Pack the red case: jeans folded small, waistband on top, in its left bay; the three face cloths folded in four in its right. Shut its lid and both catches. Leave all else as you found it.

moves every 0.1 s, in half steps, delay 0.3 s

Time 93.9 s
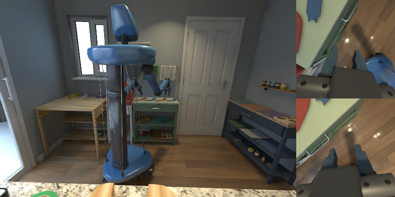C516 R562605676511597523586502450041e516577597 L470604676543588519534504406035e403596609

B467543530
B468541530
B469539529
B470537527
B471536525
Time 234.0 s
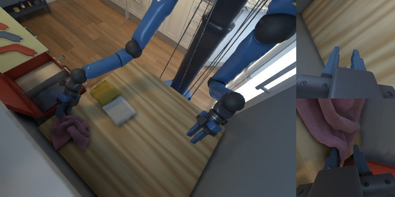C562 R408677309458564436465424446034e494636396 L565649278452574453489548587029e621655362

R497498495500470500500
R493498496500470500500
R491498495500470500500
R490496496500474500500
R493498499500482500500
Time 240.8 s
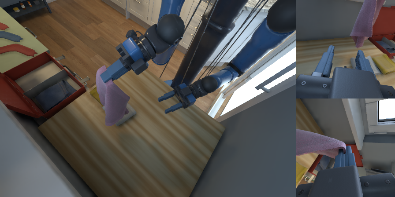C562 R481585307422545456461411478002e533624376 L528628309410513457457502590052e645638377

hold
hold
L500498500
hold
hold
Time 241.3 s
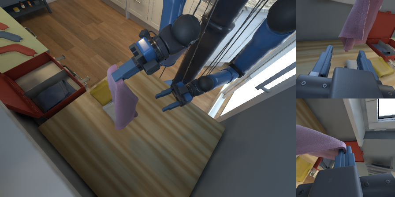C562 R485584307421546459460411479002e535623375 L526628311410511458458499591055e646638376

L500500500
hold
hold
hold
hold
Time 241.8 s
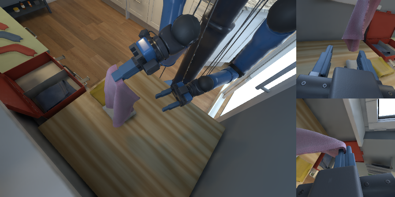C562 R485584307421545459460411479002e535623375 L526628310410511458458500591055e646638376

hold
hold
hold
hold
hold
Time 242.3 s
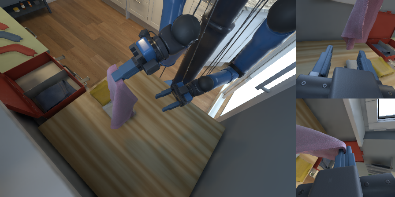C562 R485584307421545459460411479002e535624375 L527628310410511458458499591055e646638376

hold
hold
hold
hold
hold
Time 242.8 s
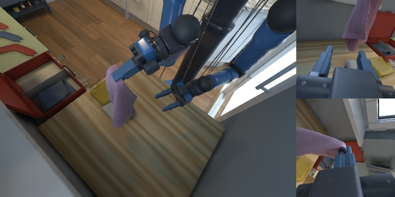C562 R485584307421545459460411479002e535624375 L527628310410511458458499591055e646638376

hold
hold
hold
hold
hold
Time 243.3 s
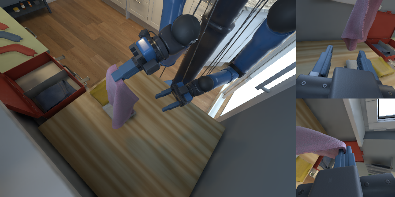C562 R485584307421545459460411479002e535624375 L527628310410511458458499591055e646638376

hold
hold
hold
hold
hold
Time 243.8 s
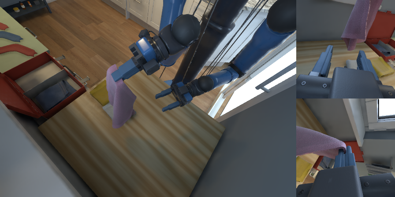C562 R485584307421545459460411479002e535624375 L527628310410511458458499591055e646638376

hold
hold
hold
hold
hold
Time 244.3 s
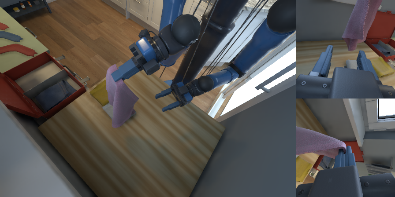C562 R485584307421545459460411479002e535624375 L527628310410511458458499591055e646638376

hold
hold
hold
hold
hold
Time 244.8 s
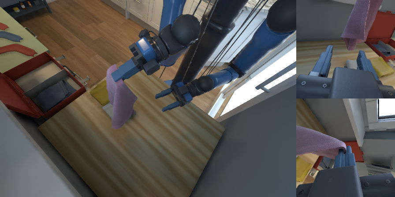C562 R485584307421545459460411479002e535624375 L527628310410511458458499591055e646638376

hold
hold
hold
hold
hold
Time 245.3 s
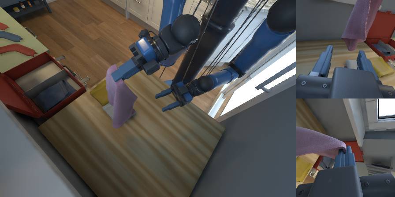C562 R485584307421545459460411479002e535624375 L527628310410511458458499591055e646638376

hold
hold
hold
hold
hold
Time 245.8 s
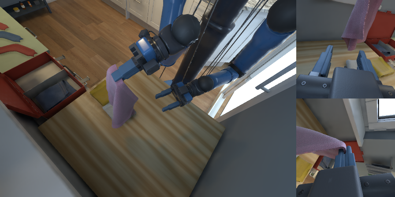C562 R485584307421545459460411479002e535624375 L527628310410511458458499591055e646638376

hold
hold
hold
hold
hold
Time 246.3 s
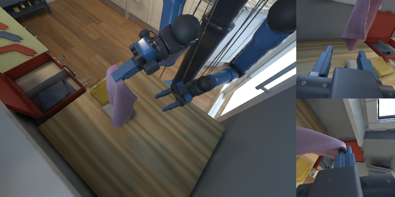C562 R485584307421545459460411479002e535624375 L527628310410511458458499591055e646638376

hold
hold
hold
hold
hold
hold
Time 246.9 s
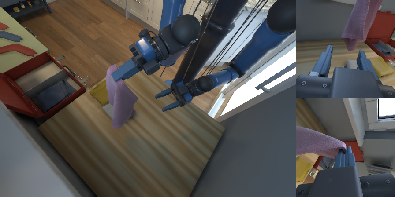C562 R485584307421545459460411479002e535624375 L527628310410511458458499591055e646638376

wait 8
R507500495499504499500 L503498494
R513500488499510499500 L505496486500498500500
R520500480500516500500 L509496475500494500500
R526498477499520501500 L511494470500494500497
R528498474499522501500 L511494470500494500500
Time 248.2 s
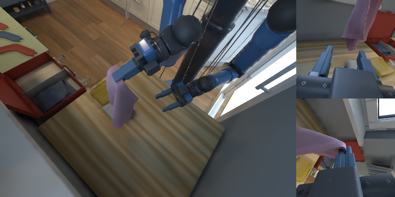C562 R486584306420546461459411481002e536623374 L527627309410511458457500590055e645638377

R528498474500520500500 L511494470499494501500
R527498476500520500500 L511494470500494500500
R527500479500522500500 L511494470500494500500
R528500477499520501500 L510494468500494500500
R528498474499520501500 L511494467500494500500
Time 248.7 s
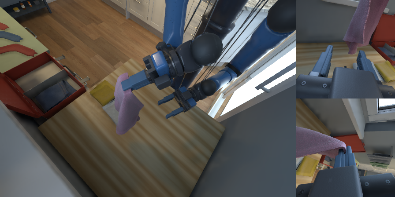C562 R493584299414545477457411489002e542616366 L530626301413511452452499588052e641639377

R528498474500520500500 L511494470500494500500
R527500476499520499500 L511496470500494500500
R523500480499518499500 L509496475500494500497
R518500486500512500500 L508496483
R508500494500506500500 L505496491500498500500
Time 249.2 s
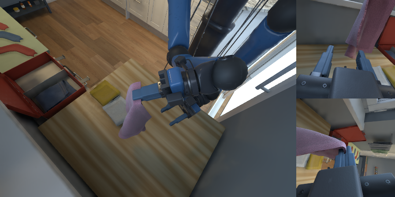C562 R501584292410544495456410498002e547606358 L533625292415510448447499585052e637640377

L501498499500498500497
hold
hold
L500500500500500500497
hold
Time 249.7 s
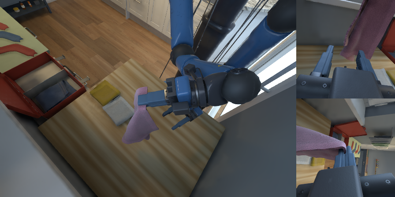C562 R503584290410544500456410500002e548602356 L533624290417510446445499584052e636640376

hold
hold
hold
hold
hold
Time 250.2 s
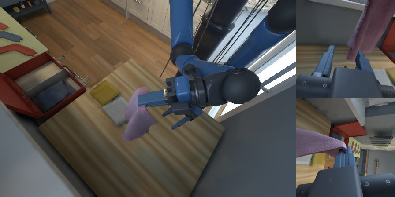C562 R503584290410544500456410500002e548602356 L533624289417510446445499584049e636640376

hold
hold
hold
hold
hold
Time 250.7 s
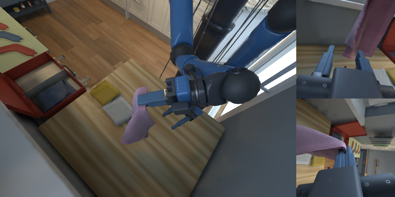C562 R503584290410544500456410500002e548602356 L533624289417510446445499584049e636640376

hold
hold
hold
hold
hold
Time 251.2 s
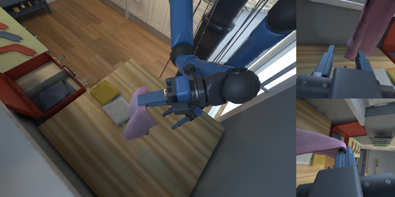C562 R503584290410544500456410500002e548602356 L533624289417510446445499584049e636640376

hold
hold
hold
hold
hold
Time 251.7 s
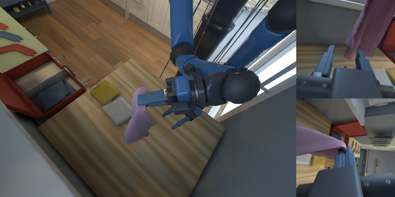C562 R503584290410544500456410500002e548602356 L533624289417510446445499584049e636640376

hold
hold
hold
hold
hold
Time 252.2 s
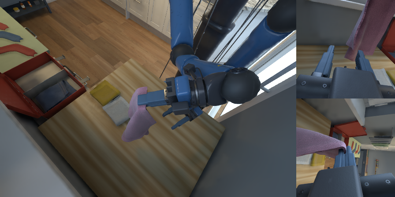C562 R503584290410544500456410500002e548602356 L533624289417510446445499584049e636640376

hold
hold
hold
hold
hold
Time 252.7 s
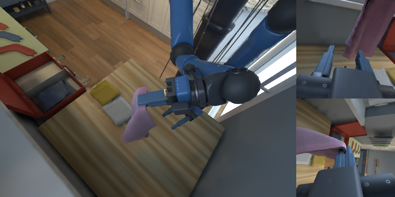C562 R503584290410544500456410500002e548602356 L533624289417510446445499584049e636640376

hold
hold
hold
hold
hold
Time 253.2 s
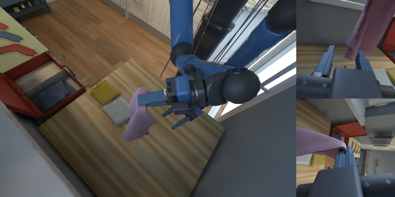C562 R503584290410544500456410500002e548602356 L533624289417510446445499584049e636640376

hold
hold
hold
hold
hold
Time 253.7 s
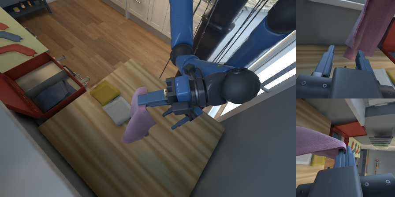C562 R503584290410544500456410500002e548602356 L533624289417510446445499584049e636640376

hold
hold
hold
hold
hold
hold
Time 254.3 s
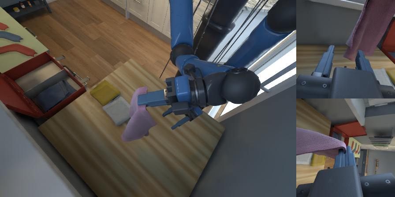C562 R503584290410544500456410500002e548602356 L533624289417510446445499584049e636640376

hold
hold
hold
hold
hold
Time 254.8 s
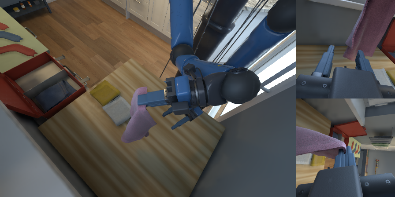C562 R503584290410544500456410500002e548602356 L533624289417510446445499584049e636640376

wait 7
L489498498500502500497
L476498494500504500491
L463498491500504500500
L457498488500504500489
L455498484
L458502481500502500500
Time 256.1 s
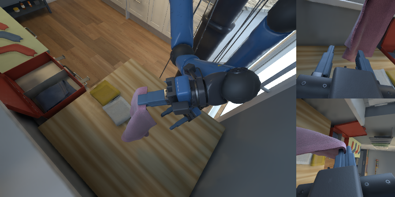C562 R503584290410544500456410500002e548602356 L530624289416510447447499585041e633641372

L466502483
L477502487
L488502492
hold
hold
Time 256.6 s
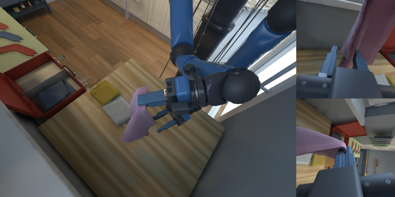C562 R503584290410544500456410500002e548602356 L519624284415510449449499586037e625643365

L501498501499500499493
hold
L499500501500500500500
hold
hold
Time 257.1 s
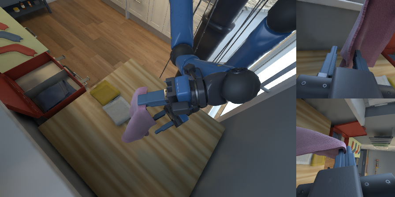C562 R503584290410544500456410500002e548602356 L518624284415510449449500586037e625643364

hold
L500498500500500500486
hold
hold
hold
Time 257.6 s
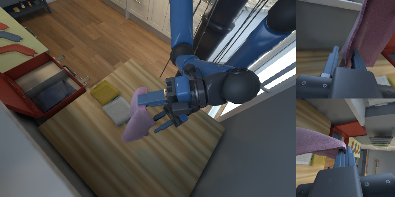C562 R503584290410544500456410500002e548602356 L518625284415510449449500586017e625643364

L500500500500500500484
hold
hold
hold
hold
hold
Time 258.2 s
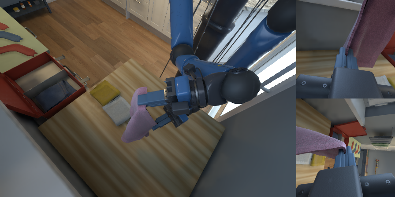C562 R503584290410544500456410500002e548602356 L518625284415511449449500586005e625643364

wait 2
L501500501
R502502504499498499500 L507500501497502495500
R505504507499492499500 L511500499492504491500
R506508511500488497500 L517500499488506487500
R506512514500486497500 L523500499486506482500
R505516515500484497500 L524500497485508481500
R505514515500484497500 L523500499485508481500
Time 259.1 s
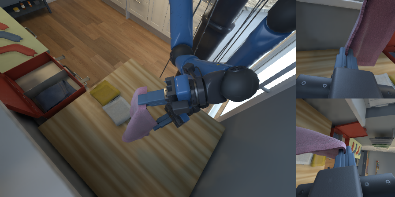C562 R504585291411545496455411499002e548605358 L519625283414513450451506587005e625643365

R506514514501484496500 L523498499485508481500
R508516515501484496500 L522500496486508480500
R507518517500484497500 L522498496486508480500
R505516515500484497500 L524496497485506481500
R505516515501484496500 L524496497485506481500
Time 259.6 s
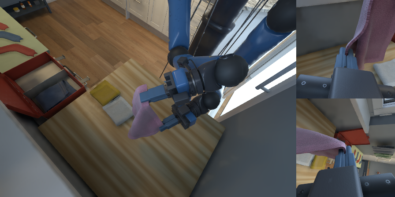C562 R505589295414548483453412491002e548614365 L526625283414521454460526588005e625643365

R505518515501484496500 L524498497485508481500
R505520515501484496500 L522496496485508481500
R508520515501484496500 L522494496485508481500
R508520515501484496500 L522494496485508481500
R508520515501484496500 L523494499485508481500
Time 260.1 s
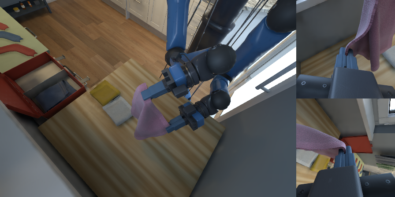C562 R507594299419551470452414483002e547621373 L533624282415530457473545585005e624643365

R506522514501484496500 L523494499486508480500
R506522514501484496500 L521492497486508480500
R506522514500484497500 L521492497485506481500
R509522514501484499500 L520492499485506481500
R509522514503484497500 L520492499485508481500
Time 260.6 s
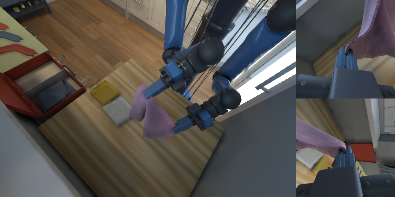C562 R509600303427554458452416475002e545628381 L539623281418540458489561579004e622643362

R509522514501484496500 L520492499485508481500
R511522512501484496500 L520492499483508480500
R511522512501484496500 L518492500483508480500
R511524512501482496500 L518492500485508481500
R512524511500482497500 L518492500486508480500
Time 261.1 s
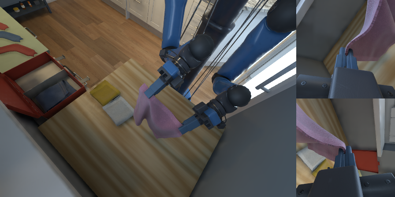C562 R512606306435556448454417468002e544633390 L544621280423548457506572569004e620643359

R512522511500484497500 L517492502486508480500
R512520511501484496500 L517492502485506481500
R512522511501484496500 L516492501485506481500
R513520509501484496500 L514494502485508481500
R512516508501486499500 L511496502488508484500
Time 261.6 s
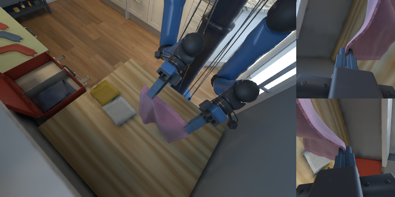C562 R515612309446558439457419461002e542637400 L549619281430555455525578557004e618643356

R507512507501490499500 L510496501492504488500
R504506504 L507498501497502495500
R501502501500498500500
L500500500
hold
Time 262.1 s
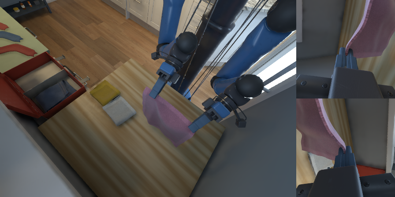C562 R517617311455560433460420455002e541639406 L553617281435560452539580546004e617642354

hold
hold
hold
hold
hold
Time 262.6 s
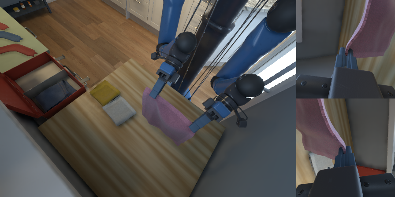C562 R518617311456560433460420455002e541639406 L553617281435560453539580546004e617642354

hold
hold
hold
hold
hold
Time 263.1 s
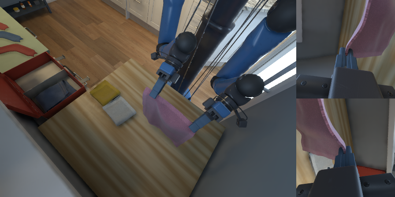C562 R518617311456560433460420455002e541639406 L553617281435560453539580546004e617642354

hold
hold
hold
hold
hold
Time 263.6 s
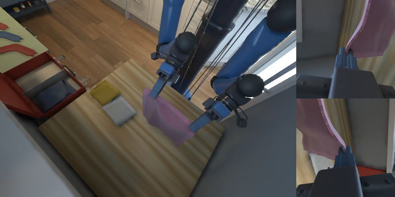C562 R518617311456560433460420455002e541639406 L553617281435560453539580546004e617642354

hold
hold
hold
hold
hold
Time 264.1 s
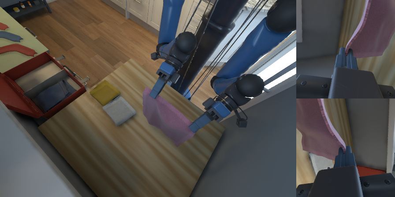C562 R518617311456560433460420455002e541639406 L553617281435560453539580546004e617642354

hold
hold
hold
R500502500 L500500500499500499500
R497514500501500499500 L503512497
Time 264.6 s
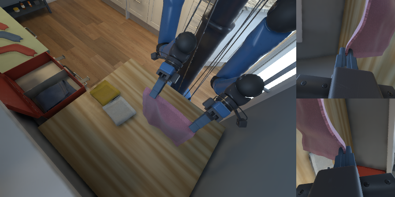C562 R518617311456560433460420455002e541639406 L553617281435560453539580546004e617642354

R494526500 L504526493501500499500
R488534492503500500500 L495534485
R482536481 L485536478501500499500
R474532469501498499500 L476532470
R468530464 L470530462
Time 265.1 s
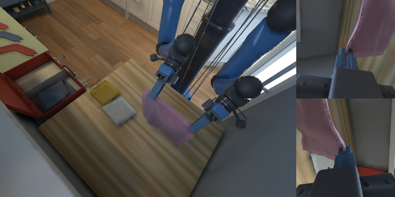C562 R517620311456560433459420455002e540640408 L553620280436560453540579546004e618643356

R467530462500500500500 L468530461
R470532465 L470532465
R473532468 L471532469
R474532469 L473534470
R473534470 L474536469
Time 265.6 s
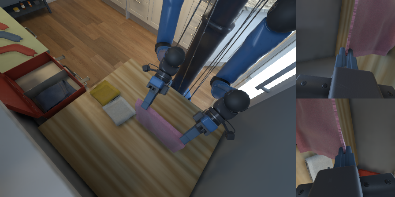C562 R509630302456561434459421454002e538639406 L545630270436561453541579547004e616642352

R474538472 L476538470
R474540472 L477538472
R477540472 L477540472
R480540474 L479540473
R480542477 L479542476
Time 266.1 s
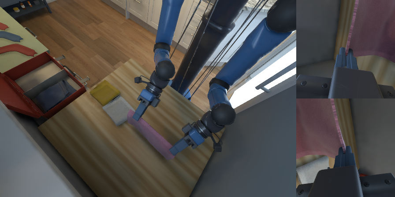C562 R501640294456561434459421454002e536639404 L538641262436561453541579547004e613642349

R483536483 L483536483
R488526487 L488526487
R493512493 L495512493
R499504499 L499502499
hold
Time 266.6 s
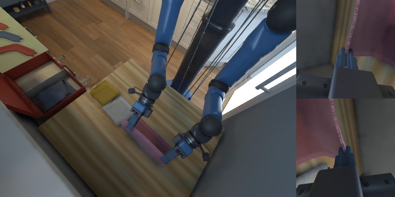C562 R496651287456561434459421454002e534638402 L532651256436561453541579547004e611641346

hold
hold
hold
hold
hold
hold
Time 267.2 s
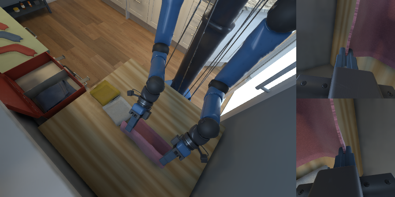C562 R495652287456561434459421454002e534638401 L532652255436561453540579547004e611641346

R509508508504500498500 L510510507504500498500
R521520516507502495500 L518522513507502495500
R531530522510502495500 L525534520508502494500
R537538528511500494500 L534540525511502494500
R539542532509500492500 L537542528509502492500
R537542530508500494500 L534540531508500494500
R534546528508500494500 L531544531507500495500
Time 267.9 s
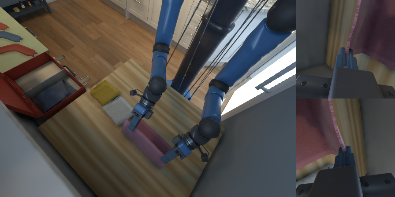C562 R500657290458566438456425450002e536639404 L536658258438565457544575550004e614642349

R530548527508500494500 L530546527505500494500
R528552525508500494500 L527550524507500493500
R524550524507500493500 L523550523508500494500
R518544519507500493500 L517542517507500495500
R511534512505500494500 L511534512504500496500
